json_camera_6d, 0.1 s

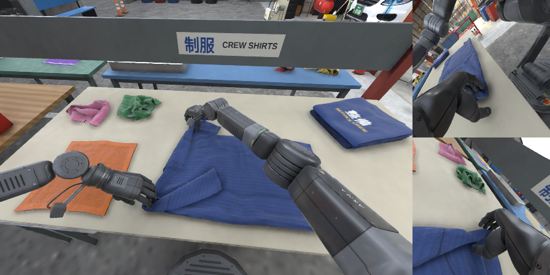R -65 -60 771, -13 55 83, -63 -69 36, 48, tips 15 16 125, 21 79 126, 4 79 126, -13 78 123, -29 80 111. L -213 211 521, 12 68 72, -99 1 15, 48, tips 15 -16 125, 22 -78 126, 4 -79 126, -13 -80 122, -29 -82 110. Base. Head 5 44. Camera 1354, 0 -67 -74
{"right": {"position": [-0.065, -0.060, 0.771], "rotation": [-0.766, 0.477, -0.431, -0.631, -0.689, 0.358], "gripper": 0.048, "thumb": [0.015, 0.016, 0.125], "index": [0.021, 0.079, 0.126], "middle": [0.004, 0.079, 0.126], "ring": [-0.013, 0.078, 0.123], "little": [-0.029, 0.080, 0.111]}, "left": {"position": [-0.213, 0.211, 0.521], "rotation": [-0.094, 0.734, -0.672, -0.988, 0.015, 0.154], "gripper": 0.048, "thumb": [0.015, -0.016, 0.125], "index": [0.022, -0.078, 0.126], "middle": [0.004, -0.079, 0.126], "ring": [-0.013, -0.080, 0.122], "little": [-0.029, -0.082, 0.110]}, "base": [0.000, 0.000, 0.000], "head": [0.085, 0.766]}

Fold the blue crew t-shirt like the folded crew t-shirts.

{"right": {"position": [-0.078, -0.057, 0.768], "rotation": [-0.766, 0.475, -0.434, -0.634, -0.671, 0.385], "gripper": 0.059, "thumb": [0.015, 0.009, 0.124], "index": [0.021, 0.084, 0.125], "middle": [0.004, 0.084, 0.125], "ring": [-0.013, 0.083, 0.121], "little": [-0.027, 0.085, 0.109]}, "left": {"position": [-0.224, 0.209, 0.521], "rotation": [-0.085, 0.731, -0.677, -0.994, -0.013, 0.111], "gripper": 0.059, "thumb": [0.015, -0.009, 0.124], "index": [0.021, -0.083, 0.125], "middle": [0.004, -0.084, 0.125], "ring": [-0.013, -0.084, 0.121], "little": [-0.028, -0.086, 0.109]}, "base": [0.000, 0.000, 0.000], "head": [0.085, 0.766]}
